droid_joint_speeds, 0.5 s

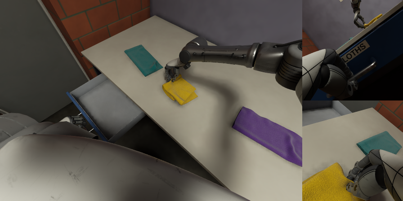R joints 85 21 -95 80 100 -42 -9, 628 98 862, -11 -18 -98, 16 97 -20, 0, tips 18 47 133, 26 64 136, 6 63 136, -11 56 131. L joints -46 33 10 85 -36 49 56, 222 504 717, 49 -21 -85, -78 33 -53, 0, tips 19 -50 131, 19 -59 135, 6 -54 133, -11 -57 131. Torso joints 748. Base. Head 22 58. Camera 118 29 1432, 49 20 -85, 37 -93 0

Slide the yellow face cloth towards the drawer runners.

[0.01, -0.18, 0.06, -0.30, 0.16, -0.26, -0.16, 1.00, 0.000, 0.000, 0.000, 0.000, 0.000, 0.000, 0.000, 0.000, 0.000, 0.000, 0.000, 0.000, 0.00, 0.00, 0.00, 0.00, 0.00, 0.00, 0.00, 1.00, 0.000, 0.000, 0.000, 0.000, 0.000, 0.000, 0.000, 0.000, 0.000, 0.000, 0.000, 0.000, 0.000, 0.000, 0.000, 0.000, 0.00, 0.00]
